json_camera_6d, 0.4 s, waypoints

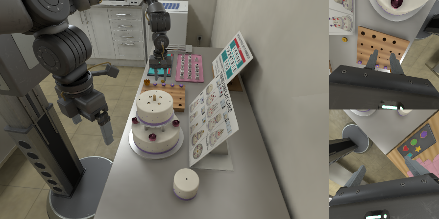R -182 48 498, 0 75 66, 82 38 -43, 110. L -20 -166 1053, 0 75 66, -100 -4 4, 34. Base. Camera 1579, 0 -75 -66
{"right": {"position": [-0.182, 0.048, 0.498], "rotation": [0.574, -0.542, 0.614, 0.819, 0.383, -0.428], "gripper": 0.110}, "left": {"position": [-0.020, -0.166, 1.053], "rotation": [-0.054, 0.659, -0.750, -0.999, -0.038, 0.039], "gripper": 0.034}, "base": [0.000, 0.000, 0.000]}

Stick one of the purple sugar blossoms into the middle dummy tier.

{"right": {"position": [-0.183, 0.048, 0.498], "rotation": [0.574, -0.541, 0.614, 0.819, 0.383, -0.428], "gripper": 0.110}, "left": {"position": [-0.008, -0.191, 1.208], "rotation": [-0.054, 0.659, -0.750, -0.999, -0.035, 0.041], "gripper": 0.034}, "base": [0.000, 0.000, 0.001]}
